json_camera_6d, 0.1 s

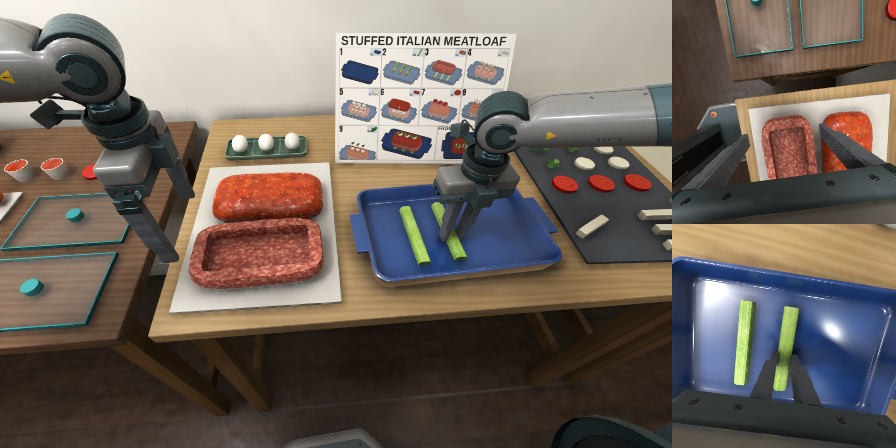R 243 19 664, 0 64 76, 99 -9 8, 23. L -264 -5 531, 0 65 76, -11 -76 64, 128. Base. Head -9 49. Camera 544, 0 -65 -76
{"right": {"position": [0.243, 0.019, 0.664], "rotation": [-0.123, -0.759, 0.640, 0.992, -0.094, 0.079], "gripper": 0.023}, "left": {"position": [-0.264, -0.005, 0.531], "rotation": [-0.994, 0.083, -0.069, -0.108, -0.758, 0.643], "gripper": 0.128}, "base": [0.000, 0.000, 0.000], "head": [-0.151, 0.863]}

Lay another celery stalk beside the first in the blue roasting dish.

{"right": {"position": [0.243, 0.019, 0.665], "rotation": [-0.124, -0.759, 0.639, 0.992, -0.094, 0.081], "gripper": 0.021}, "left": {"position": [-0.264, -0.005, 0.531], "rotation": [-0.994, 0.083, -0.069, -0.108, -0.758, 0.643], "gripper": 0.128}, "base": [0.000, 0.000, 0.000], "head": [-0.151, 0.863]}
